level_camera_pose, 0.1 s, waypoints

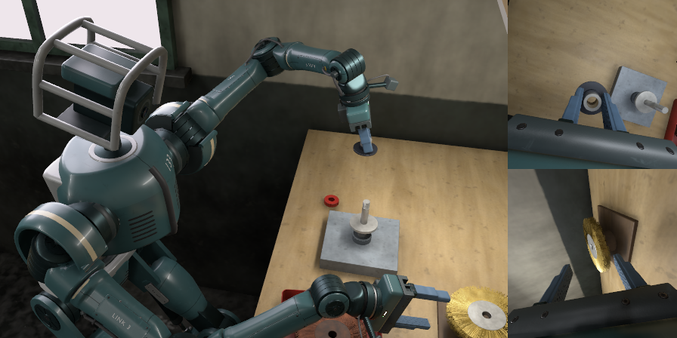R 322 848 674, 95 30 8, -30 95 -2, 70. L 259 757 1100, 30 95 -4, -12 0 -99, 30. Base. Camera 1800, -1 60 80, 100 2 0
R581712419595530508470595498070 L565689525530595496488500401030 B500500500

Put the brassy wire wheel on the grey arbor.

R584715421594533508467594497070 L565689525530595496486500401000
